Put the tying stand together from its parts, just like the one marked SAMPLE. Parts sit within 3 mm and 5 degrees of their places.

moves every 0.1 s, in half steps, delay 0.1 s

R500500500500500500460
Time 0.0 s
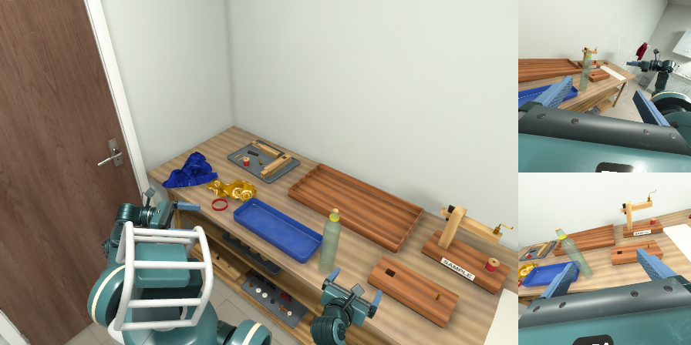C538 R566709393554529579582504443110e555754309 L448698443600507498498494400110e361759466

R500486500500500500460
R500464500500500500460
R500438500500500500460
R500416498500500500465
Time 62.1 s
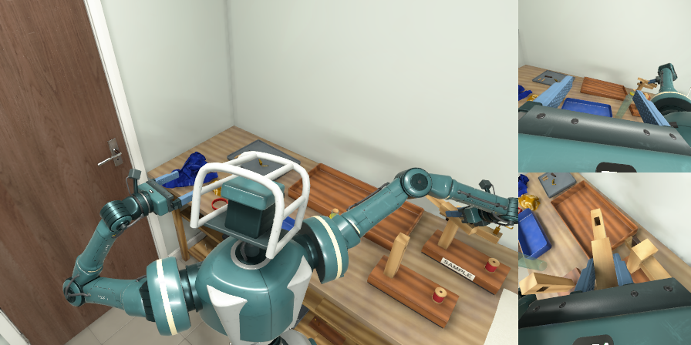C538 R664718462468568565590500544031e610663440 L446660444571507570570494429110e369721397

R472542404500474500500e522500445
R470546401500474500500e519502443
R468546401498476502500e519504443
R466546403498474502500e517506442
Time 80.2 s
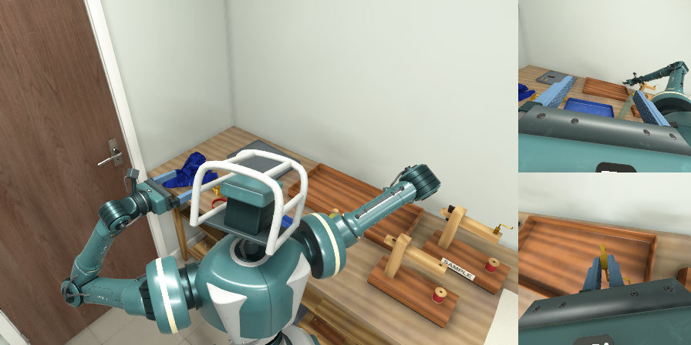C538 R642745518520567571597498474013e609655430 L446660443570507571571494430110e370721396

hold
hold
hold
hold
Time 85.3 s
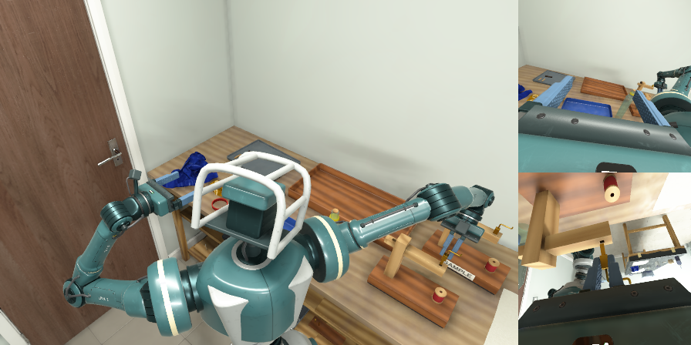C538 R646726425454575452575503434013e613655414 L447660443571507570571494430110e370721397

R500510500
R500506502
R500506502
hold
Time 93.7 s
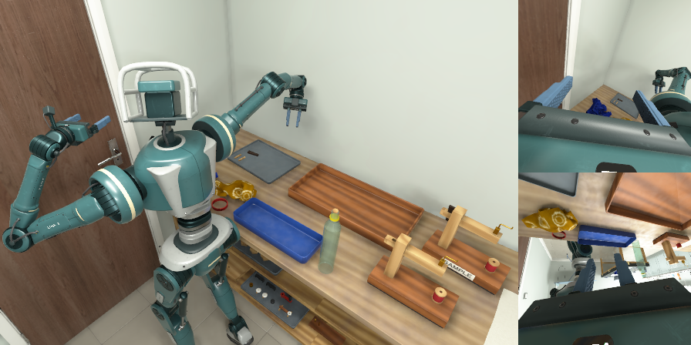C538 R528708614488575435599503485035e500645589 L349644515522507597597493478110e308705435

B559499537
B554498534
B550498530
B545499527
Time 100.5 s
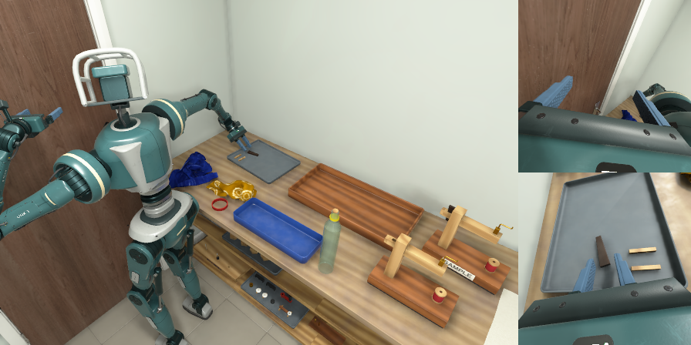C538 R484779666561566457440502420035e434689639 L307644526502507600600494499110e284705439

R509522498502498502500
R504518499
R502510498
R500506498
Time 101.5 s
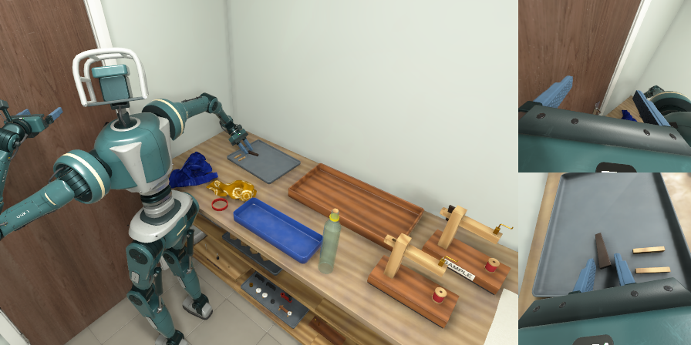C538 R485783665561567457441502419030e434693638 L307644526502507600600494499110e284705439

hold
hold
hold
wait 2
R500488500
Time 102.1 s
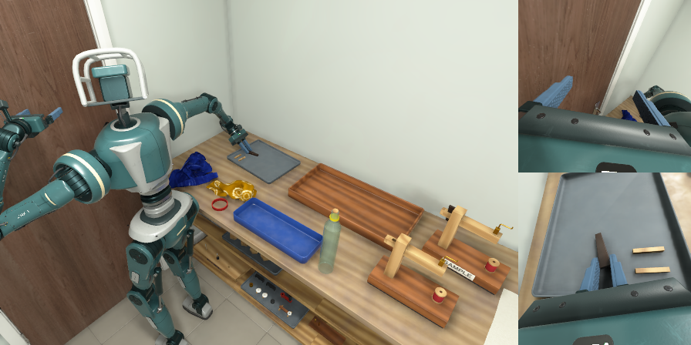C538 R485783665561567457441502419020e434693638 L307644526502507600600494499110e284705439

R500472500
R502450500
R502436500
R502426498
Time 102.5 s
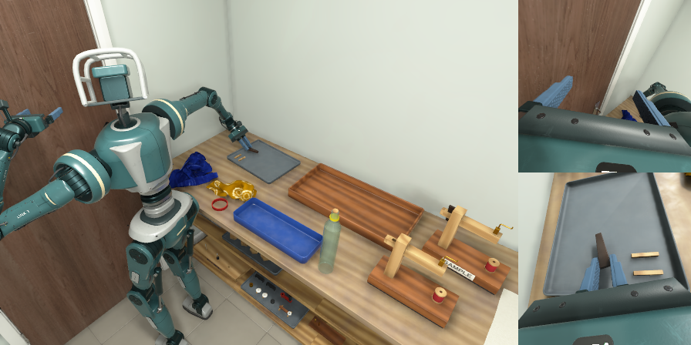C538 R485773665561567458441502419020e433681641 L307644526502507600600494499110e284705439

R500422498
R500434498
R500448500
R500474500
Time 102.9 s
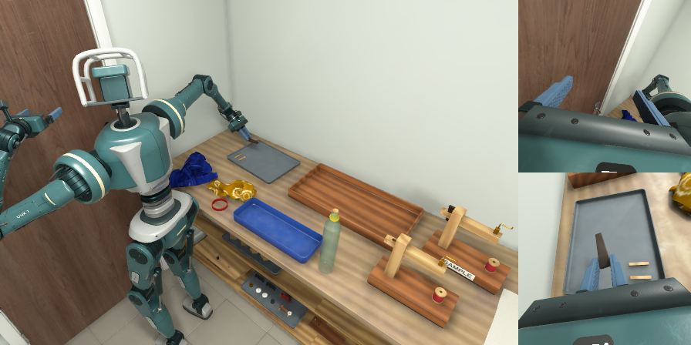C538 R485759665561568458441502419020e429667642 L307644526502507600600494499110e284705439

R502492500
hold
hold
B499500500
B496500497
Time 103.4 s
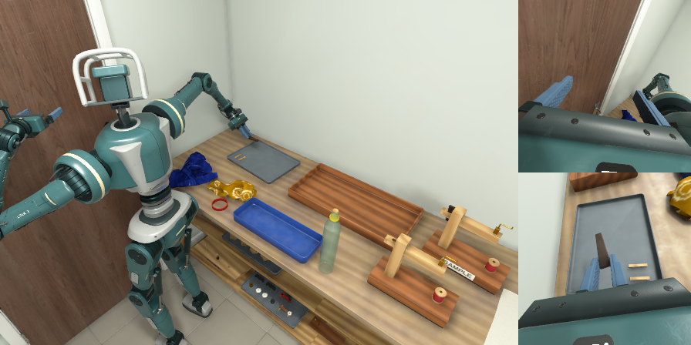C538 R485758665561567458441502419020e429667642 L307644526502507600600494499110e284705439

B490501492
B482503487
B474504482
B467504477
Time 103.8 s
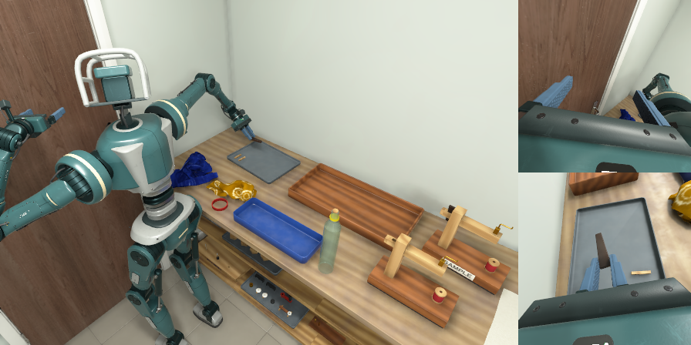C538 R494758660560567456439502421020e440667636 L311644525505507600600493496110e287705438

B460505472
B454507467
B449508463
B445509460
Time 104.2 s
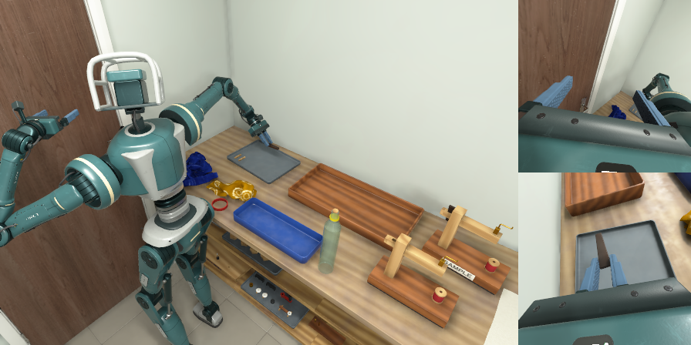C538 R522758639555567451432502427020e467667619 L328644521514507599599494487110e296705437

B440510456
B436510454
B433511452
B432511451
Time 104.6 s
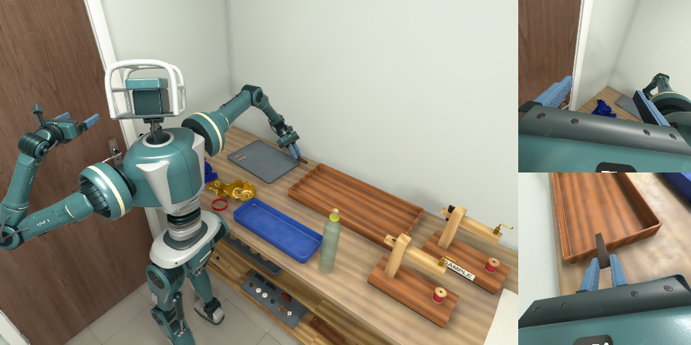C538 R560758603548567444423502436020e504667590 L352644513527507596596493474110e309705434

B431511450
B430512449
R500500498 B431512450
B432511450
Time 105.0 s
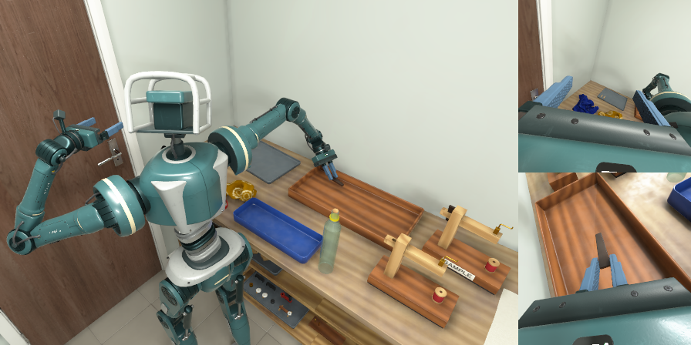C538 R596758557539567437414502449020e539667553 L377644500541507591591494459110e323705428

B434511452
B436510454
B440509457
B445509460
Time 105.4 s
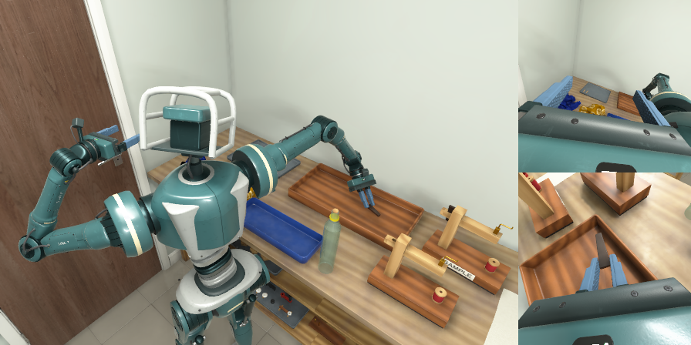C538 R624758509529567432407502462020e566667514 L399644484554507584584494446110e334705421

B449508463
B454507467
B460506471
R500500502498500500500 B467505475
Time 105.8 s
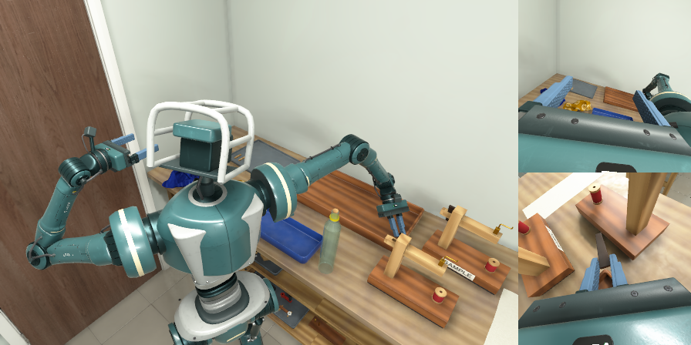C538 R640758470522568430404502472020e582667483 L413644470563507578578494438110e342705415

B473503480
B481502486
B488502492
hold
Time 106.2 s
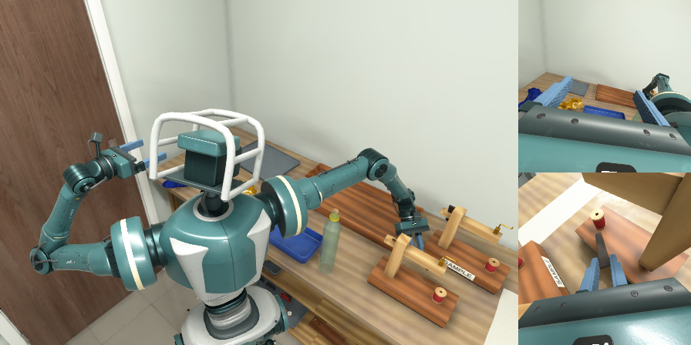C538 R646758450518567428403502478020e588667469 L420644462567507574574494433110e345705412

hold
hold
hold
hold
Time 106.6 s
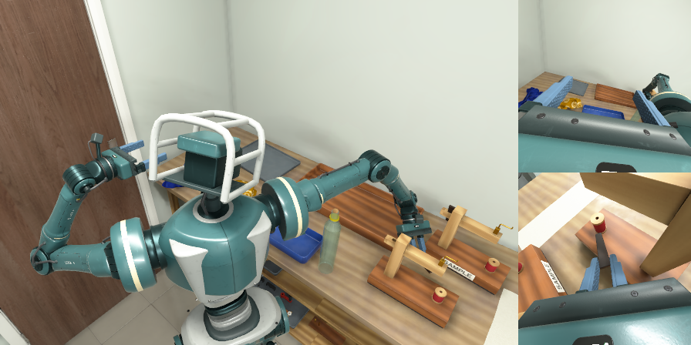C538 R646758450518567428402502478020e588667469 L420644463567507574574494433110e345705412

hold
hold
hold
hold
R500496510501494506500
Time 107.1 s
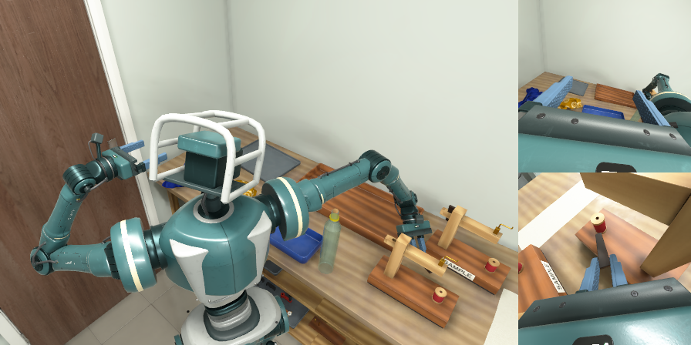C538 R646758450518567428402502478020e588667469 L420644462567507574574494433110e345705412

R499490522503490513500
R499484534504484517500
R497482540506480522500
R497478544505476526500
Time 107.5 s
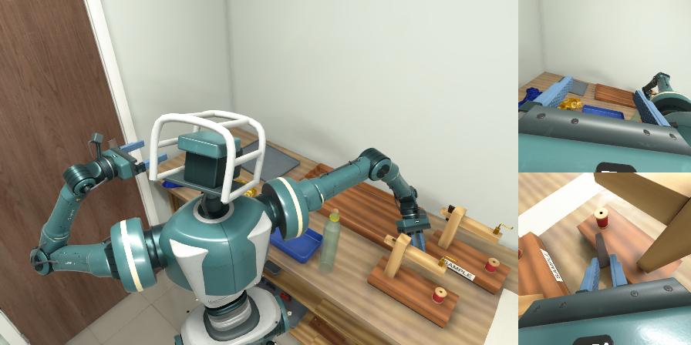C538 R646755456517571432406491467020e588664469 L420644462567507574574494433110e345705412

R495474544506476528500
R493474543506476528500
R492472539506476528500
R490472535506474528500
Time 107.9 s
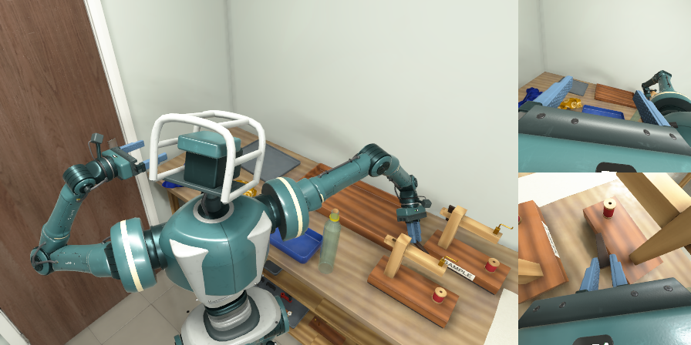C538 R644749466514577437418474449020e587660469 L420644462567507574574494433110e345705412

R491470531506474528500
R490468528506476528500
R488468526506476528500
R487468524506476528500
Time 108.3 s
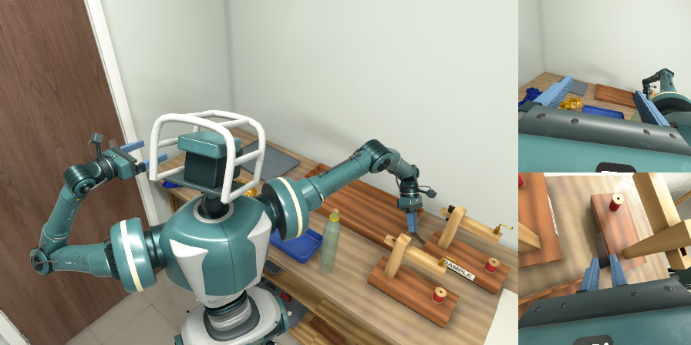C538 R642742472509582443436461434020e586655467 L420644462567507574574494433110e345705412

R486468519505476526500
R484466517507476526500
R482466515506476528500
R483466511506476528500
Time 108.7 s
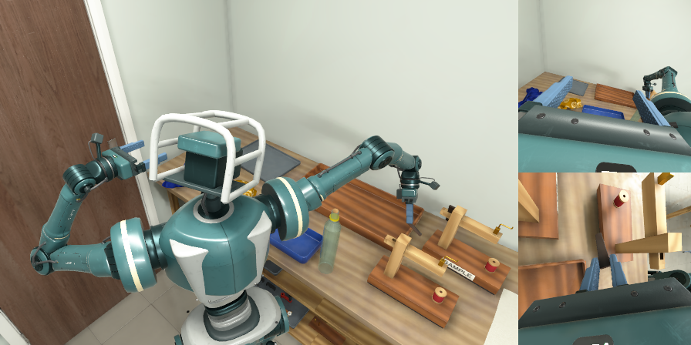C538 R638735476502585447459453422020e586651465 L420644462567507574574494433110e345705412

R484468509506476528500
R482468506504474528500
R481468502504474528500
R480470498506476528500
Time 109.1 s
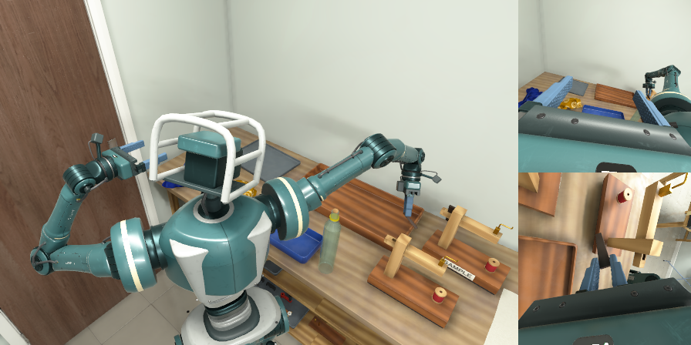C538 R634728478494586450485450415020e586647462 L420644462567507574574494433110e345705412

R480470496506476528500
R479470493504476528500
R480472489504476528500
R481474486506476528500
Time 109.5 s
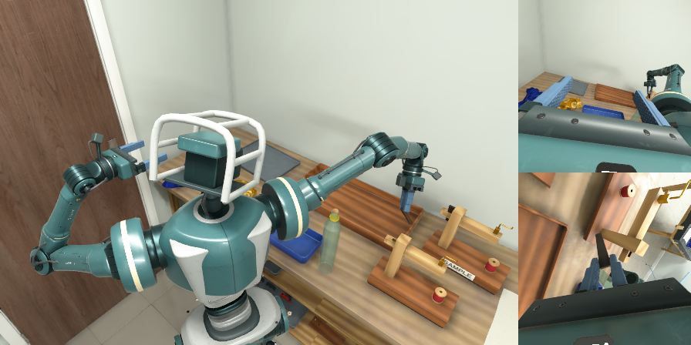C538 R630722476485586451511453413020e586644458 L420644462567507574574494433110e345705412

R479476483506476528500
R480476479506476528500
R480478477505476526500
R479480475505476526500
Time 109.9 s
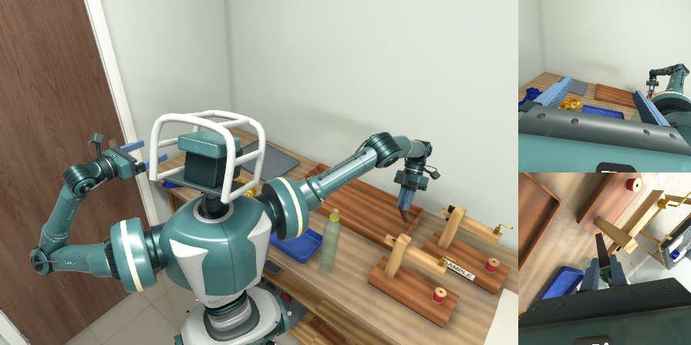C538 R625717472477584452536461415020e586641453 L420644462567507574574494433110e345705412

R480482471506476528500
R481486467506476528500
R481488465504476528500
R480492461504476528500
